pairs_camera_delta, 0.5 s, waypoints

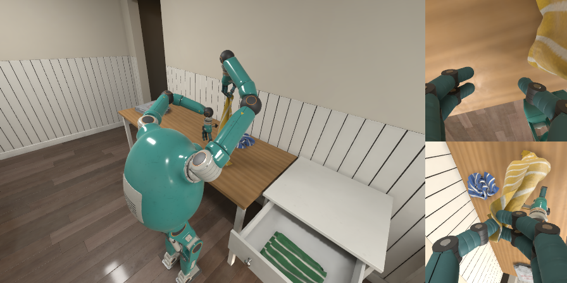R 107 -289 1077, 15 55 82, -80 56 -23, 0, tips 0 -6 142, 12 8 145, -12 7 145. L -41 -4 1359, -5 85 52, 43 49 -76, 56, tips 0 37 145, 12 -36 147, -12 -36 147. Base. Camera 1666, 5 -85 -52

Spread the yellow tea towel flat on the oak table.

R: position x=+0 y=+0 z=+0 grip=+1 thumb thumb_x=+0 thumb_y=+6 thumb_z=-3 index index_x=+0 index_y=-6 index_z=-2 middle middle_x=+0 middle_y=-5 middle_z=-2 | L: grip=+1 thumb thumb_x=+0 thumb_y=+0 thumb_z=+0 index index_x=+0 index_y=+0 index_z=+0 middle middle_x=+0 middle_y=+0 middle_z=+0 | base forward=+0 left=+0 turn_left=+0.0
